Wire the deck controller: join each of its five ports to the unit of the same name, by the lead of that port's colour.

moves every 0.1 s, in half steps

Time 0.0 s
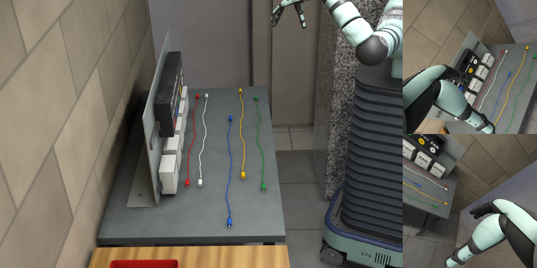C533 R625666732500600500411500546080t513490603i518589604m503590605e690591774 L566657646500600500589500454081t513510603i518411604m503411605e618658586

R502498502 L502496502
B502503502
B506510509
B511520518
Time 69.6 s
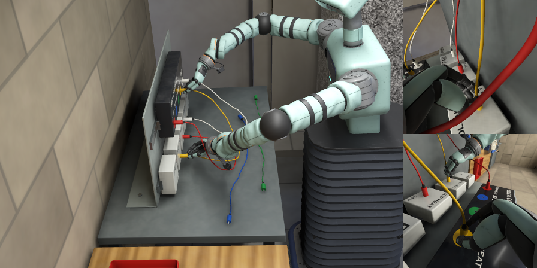C533 R472728678422563504495500400011t513523604i513557606m505536562e557695751 L475769625415553505494500400008t512471605i520451606m506451606e545698555

Li499501500m500501500
hold
Li499501499
Li500501499
hold
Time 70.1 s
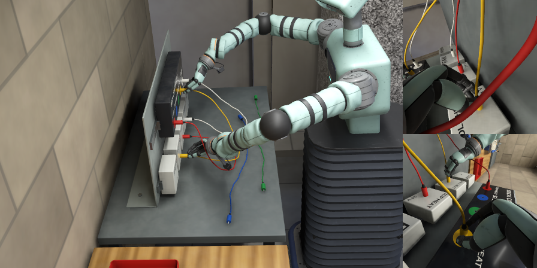C533 R472728678422563504495500400011t513523604i513557606m505536562e557695751 L475769625415553505494500400006t512470605i520451605m505451606e545698555

L502496500
hold
Lt500496500i500502500m500501500
L502498500493500509500t500493499i500504500
L502500502486502518500
L500500502481504525500t500497499i500502500
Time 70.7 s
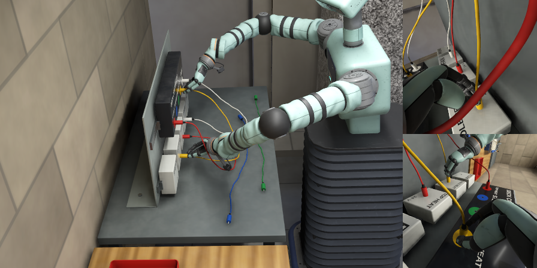C533 R473728677422563504495500400011t513523604i513557606m505536562e557695751 L475770625412547503494495400003t512467605i520453606m505452606e544697556

L500502502480504529500t501492498i499503499m500504499
L500504502478504531500t501488496i499505498m500506497
L500504502478504531500t501488496e489506524
L498502500480504527500t501487495i499506498m499507497
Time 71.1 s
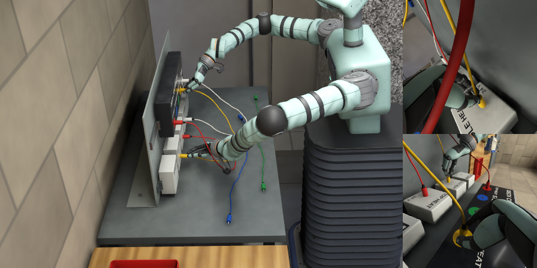C533 R473728677422563504495500400011t513523604i513557606m505536562e557695751 L475770625404526500494477403001t513466605i521453605m506453605e542697560

L496502501483504521500t501486495
L494500501491502511500t502485494i498507497m499507497
L492498499499500504500
L490498499
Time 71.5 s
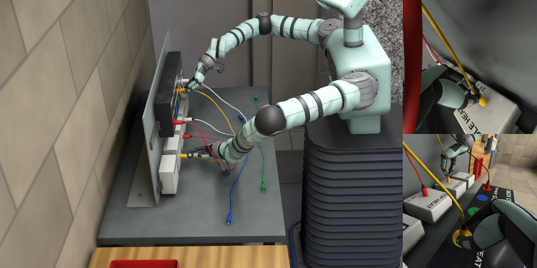C533 R473728677422563504495500400011t513523604i513557606m505536562e557695751 L474770625401517500494469405000t512464604i521452605m505457604e541698562

L486496500
L484496500
L480496499
L478496499
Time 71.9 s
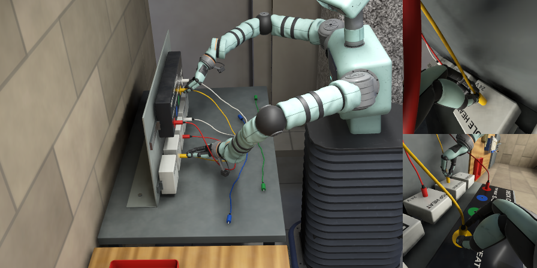C533 R473728677422563504495500400011t513523604i513557606m505536562e557695751 L474770625401517501494469405000t512463604i521451605m505457604e541698562

L476496499
L476498499
hold
hold
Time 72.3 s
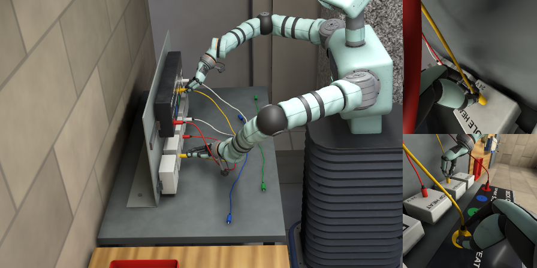C533 R473728677422563504495500400011t513523604i513557606m505536562e557695751 L473770625401517501494469405000t511463603i521452605m505457604e541699562

Rt499496500i499503500 L482498499t502491496i498507498m500501499
L490498499t502502500i499500500m500494501
L494496499500500500500t501514501i501492500m500486501
Rt500499500i500501500 L500496500t501518501i500489500m500485502
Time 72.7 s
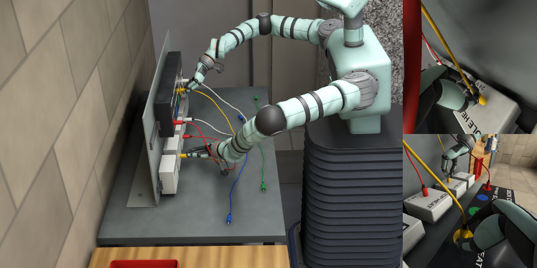C533 R472728678422563504495500400016t512519604i512560606m505537562e556695751 L473770625401517501494469405006t512467603i521449605m505449604e541698562

Lt502520501i500488500m500487501
Li498492499m500494500
Lt500505500i499497500
L506494499t500499500i499500500
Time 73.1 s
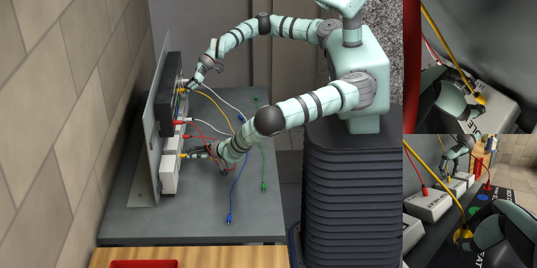C533 R472728678422563504495500400016t513519604i513560606m505537562e557695752 L473769625401517501494469405031t513483604i520439605m505440605e541698561

hold
R502496500 L502496500i500501500
R504492499 L504490501503500495500
R508484501 L510482501507500489500
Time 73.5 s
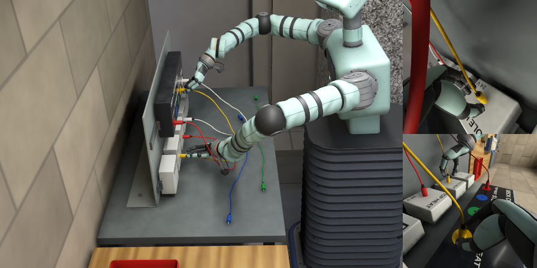C533 R473727678422563504495500400016t513519604i513560606m505537562e557694752 L474769625402519501493471405029t513481604i520440605m505440605e542697561

R516474500 L516472498510498483500e501468496
R524466499 L520462499511496478500e505458491
R532470500 L528458500511496478500e510462483
R540480500 L536458501511496480500e512458482
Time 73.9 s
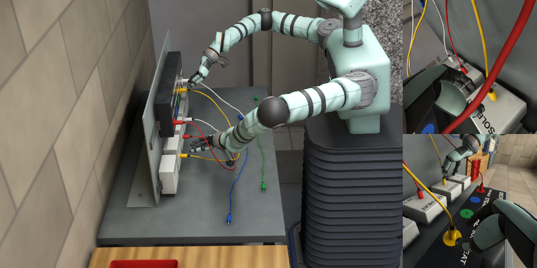C533 R478722678422563504495500400016t513519604i513560606m505537562e559691754 L479762625406534501492480402029t513481604i520440605m505440605e543689558

R553488503 L546456500513496478500
R565494503498500502500 L559452500513496478500
R577498505 L569448501513498478500
R583498505 L573446500513498476500
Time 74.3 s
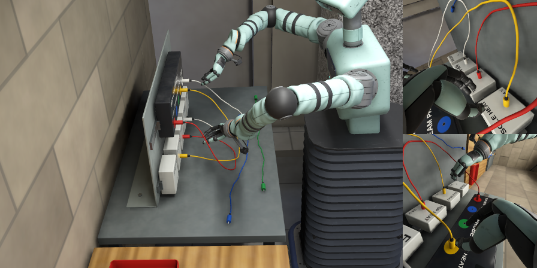C533 R493721679421562504495500400016t513519604i513560606m505537562e565691761 L492752624413550502492491401029t513481604i520440605m505440605e548678552

R581502505 L572448498511496478500e531446478
R575502506 L566454499511496480500e528454484
R557502504 L550466499508498485500
R536500501 L532476500505498489500
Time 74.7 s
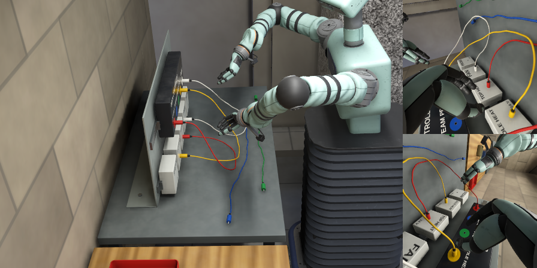C533 R507722679421561504495500400016t513519604i513560606m505537562e572691767 L505744624420560504494499400029t513481604i520440605m505440605e555668547

R518500500 L516488500
L504494499502500498500
hold
hold
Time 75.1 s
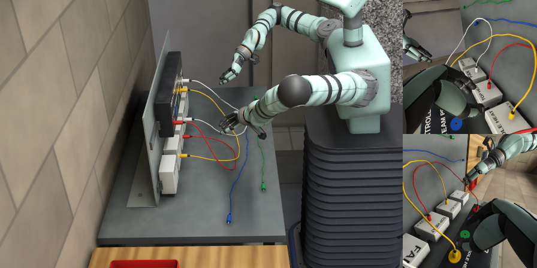C533 R508722679422562504495500400016t513519604i513560606m505537562e572691767 L506743624422562504495500400029t513481604i520440605m505440605e556666546

hold
Lt500503501i500496501m500503499
Lt499512502i498487502m499514490
Lt499522501i496477501m499523473
R502498500 L502498500t500526498i496476498m500520464
Li495483496m501511471
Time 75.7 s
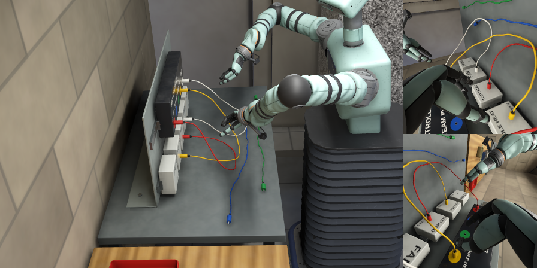C533 R508722680422562504495500400016t513519604i513560606m505537562e572691767 L506743624422562504495500400047t512500606i517419607m504462581e556666546

Li496492497m501502483
Lt500505499m501500493
Lm500500496
Lm500500498
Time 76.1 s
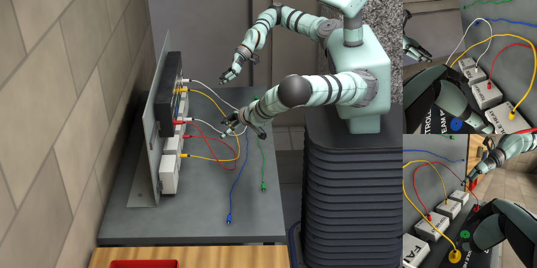C533 R508722680422562504495500400016t513519604i513560606m505537562e572691767 L506743624421562504495500400060t513510603i513413605m505464564e556666546

R502498500500502500500t500501500i500498500 Lt500498501i500503501
R505502503500506500500 L503498492500494500500t500492501i500509501
R509506509500510500500i500499500 L505498479500486500500t500487501i500512500
R514510514500516500500 L506498467500478502500i499510500
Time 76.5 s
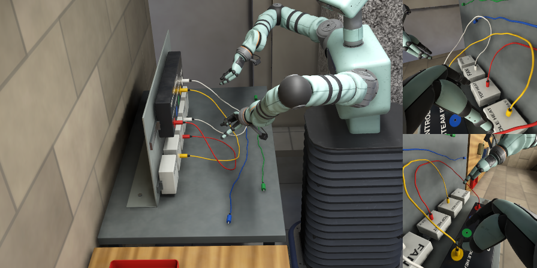C533 R509723681422562507491500400015t513520604i513558606m505537562e573692768 L506743622422562501499500400050t512505605i513421607m505464563e557666546

R517514518500522500500 L506498457500470502500t500490500i500505499
R519518520500526500500 L507498449500466500500t500494499i500506499
R519518522502528500500 L507500447500464500500t500491500i500509500e512508482
R519518522502530500500 L505500447498464500500t500490500i500510500e510512484
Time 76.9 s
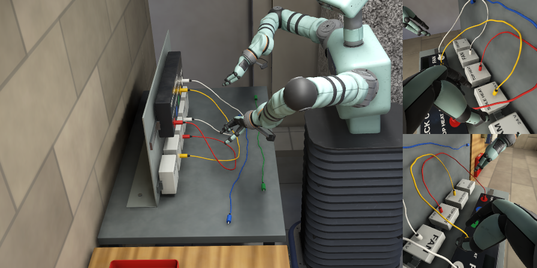C533 R512727686425562521473500404015t513520604i513559606m505537562e573696768 L507743611423562482524501403034t513494605i513431606m505464563e560667542

R519520522500530502500 L505500447498462500500t500490500i500511500
R519520522500528502500 L505500447500462500500t500492500i500506500
R517520522500528500500 L505498447500464500500t500502499
R515520522500530500500 L507498447500464500500t500496499i500508499m500500499
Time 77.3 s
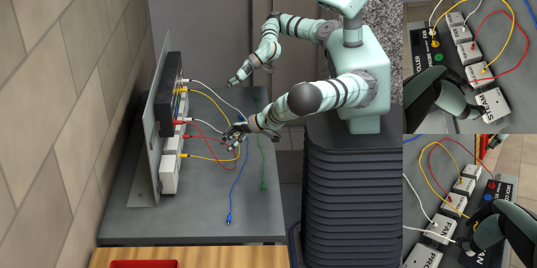C533 R516732691431562537452500412015t513520604i513559606m505537562e572701767 L508744598432562461550500413020t513484605i513440606m505464563e562669539

R511520521500530500500 L505500447498462500500t500499500i500502500e498502500
R509522519502528500500 L505500447498462500500t500496500e496500503
R511522521502528500500 L503500447500462500500t500496500i500498500e500502498
R515524522500530500500e488526484 L503502445500462500500t500496499i500504499e500506498
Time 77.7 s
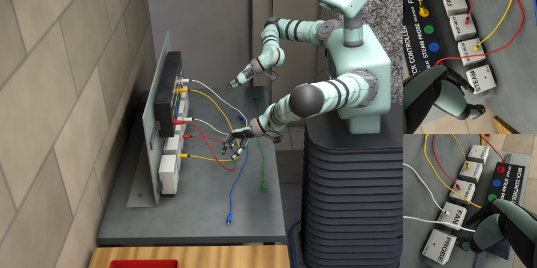C533 R518737696441562552434500425015t513520604i513559606m505537562e570707764 L509745586446562443572500431017t513482604i513442606m505464562e563670538

R517524522500530500500 L503504445498464500500t500498500i500500499e499506496
R519524524502528500500 L502504443498464502500t500499500i500499500e496506503
R523526523502528500500 L502508443500462502500
R523528523500530500500 L500512443500462500500
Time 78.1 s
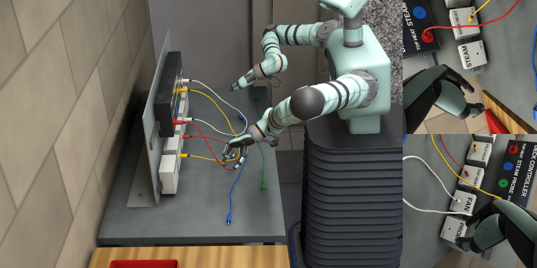C533 R523744702453562563419500441015t513520604i513559606m505537562e568714761 L510747573463562431588501453015t513480604i513442605m505464562e563671537

R519532524500530500500 L498516442500462500500
R515540520502528500500 L494528440498464500500
R508550517502526500500 L492540439498466500500
R504560512500524500500e507546479 L488554443500470500500e484544500
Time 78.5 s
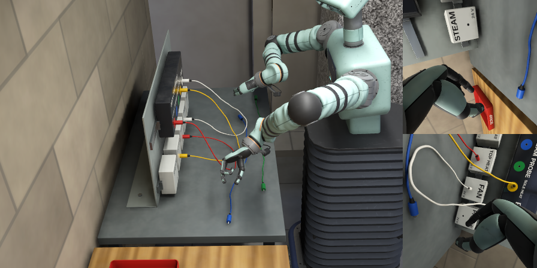C533 R526753706468562572409500459015t513520604i513559606m505537562e570725758 L509753559483561423598500479015t513480604i513442605m505464562e561675537

R499562506500520500500 L485560450500474500500
R498548502500514500500 L489548461500482500500
R500530502500508502500 L495530477500490500500
R502514502500504500500 L499512490
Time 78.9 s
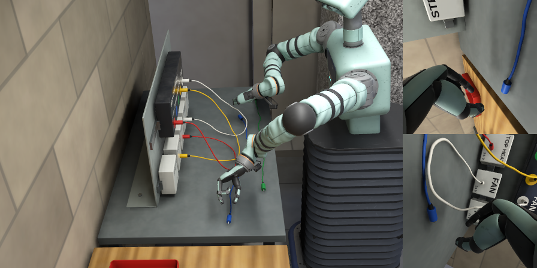C533 R526764707477561575405500470015t513520604i513559606m505537562e571732754 L506765550495561421600500494015t513480604i513442605m505464562e558683537

hold
hold
hold
hold
hold
